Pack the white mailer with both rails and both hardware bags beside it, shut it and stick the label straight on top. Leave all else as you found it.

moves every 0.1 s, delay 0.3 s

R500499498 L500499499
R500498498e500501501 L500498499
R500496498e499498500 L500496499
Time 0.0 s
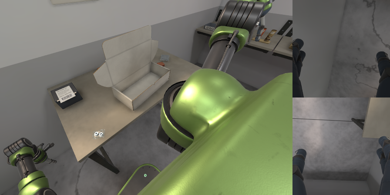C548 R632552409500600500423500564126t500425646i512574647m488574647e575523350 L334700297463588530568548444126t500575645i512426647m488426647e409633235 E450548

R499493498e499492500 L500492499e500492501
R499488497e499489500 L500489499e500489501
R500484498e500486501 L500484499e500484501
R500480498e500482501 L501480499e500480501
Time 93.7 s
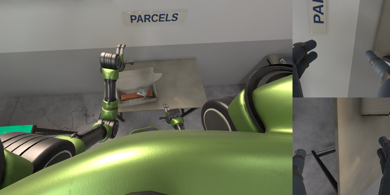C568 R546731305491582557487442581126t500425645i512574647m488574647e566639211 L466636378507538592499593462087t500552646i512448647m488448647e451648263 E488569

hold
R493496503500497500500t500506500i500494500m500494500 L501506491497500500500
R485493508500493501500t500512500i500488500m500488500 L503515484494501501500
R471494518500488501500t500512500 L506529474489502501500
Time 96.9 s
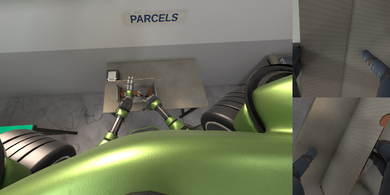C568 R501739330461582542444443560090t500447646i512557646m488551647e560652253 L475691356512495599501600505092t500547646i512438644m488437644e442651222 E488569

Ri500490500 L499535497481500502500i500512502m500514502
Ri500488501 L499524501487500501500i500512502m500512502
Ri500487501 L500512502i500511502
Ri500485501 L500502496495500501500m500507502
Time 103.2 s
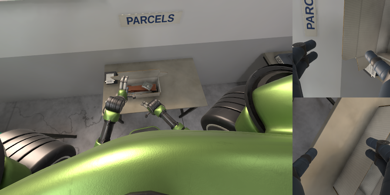C568 R503730316457582538438442553088t500446646i512552646m488552646e570650244 L469661339510528596498596472088t500553645i512447647m488449647e438649213 E488569

R502498496
hold
hold
hold
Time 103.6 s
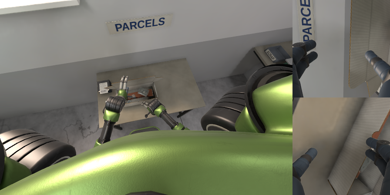C569 R505731311457583537437444554088t500446646i512552646m488552646e573649235 L470662336510529595498596471088t500553645i512447647m488449647e440648204 E488569

hold
hold
hold
hold
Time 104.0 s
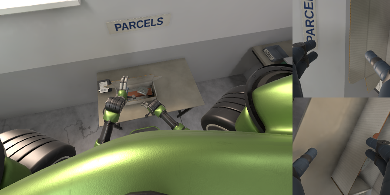C568 R504730316457582538438442553088t500446646i512552646m488552646e570650243 L469661339510528596498596472088t500553645i512447647m488449647e438649212 E488569

hold
hold
hold
hold
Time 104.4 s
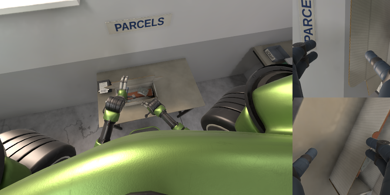C568 R504731314457582537438443553088t500446646i512552646m488552646e571649239 L469662337510529595498596471088t500553645i512447647m488449647e439648208 E488569

R498495508500501500500 L502506511499500500500
R497491517500502500500 L506514522498500500500
R494491533500505500500 L511523537497500501500
R493496544500507500500 L513530545496500501500
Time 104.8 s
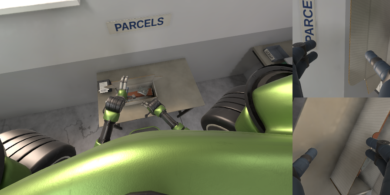C568 R504730315457582538438443553088t500446646i512552646m488552646e570649241 L469662339510529595498596472088t500553645i512447647m488449647e439649211 E488569

R493507544500507500500 L508535545496500501500
R494518535500505500500 L501537539
R497527520500503500500 L497536528
R499529507 L497531517
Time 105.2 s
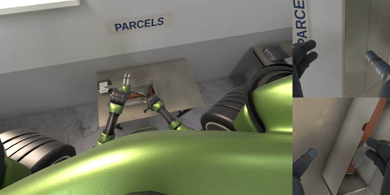C568 R502729327459582540441443557088t500446646i512552646m488552646e563651247 L473671352510532594497595468088t500553645i512447647m488449647e443652224 E488569

R501523497 L498520507
R501515492
hold
R501503496
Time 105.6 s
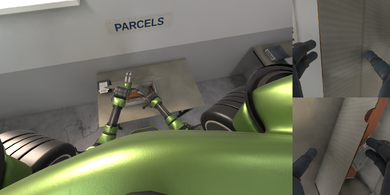C568 R501738331460582541443443559088t500446646i512552646m488552646e559652252 L472682359510533594497594467088t500553645i512447647m488449647e446652229 E488569

hold
hold
R500499499
L500499499
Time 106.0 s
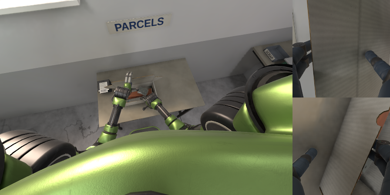C568 R501740331460582541443443559088t500446646i512552646m488552646e559652252 L472683360510533594497594467088t500553645i512447647m488449647e446652230 E488569

hold
hold
hold
hold
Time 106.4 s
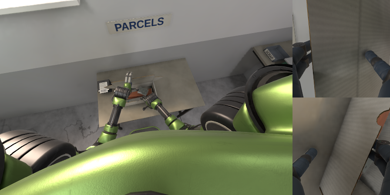C568 R501740330460582541443443559088t500446646i512552646m488552646e559652252 L472683360510533594497594467088t500553645i512447647m488449647e446652230 E488569

L498499509499500500500
L496498519498500500500
L493498530497500501500
L493498534499500501500
L496499523506500500500
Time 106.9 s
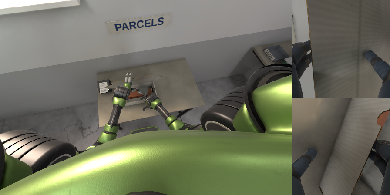C568 R501740331460582541443443559088t500446646i512552646m488552646e559652252 L472683362510534594497594466088t500553645i512447647m488449647e446652233 E488569

L500501508515500498500t500500501
L503503495521500497500
L505504489524500497500t500499501
L505504488525500498500
